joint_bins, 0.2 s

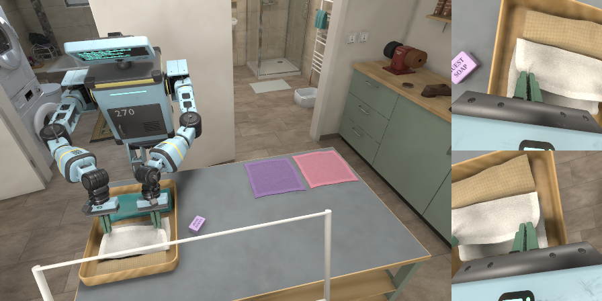R joints 97 10 -94 54 -110 66 -131, 675 -93 84, 37 -1 -93, 1 -100 1, 3. L joints 93 9 -88 51 65 -67 46, 678 94 69, 36 0 -93, 0 -100 0, 5. Torso joints 482. Base. Camera 1370 286 910, -79 11 -60, 17 98 -4

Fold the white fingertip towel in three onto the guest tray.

125 135 127 143 128 130 136 0 125 133 127 140 127 123 135 15 128 128 128 128
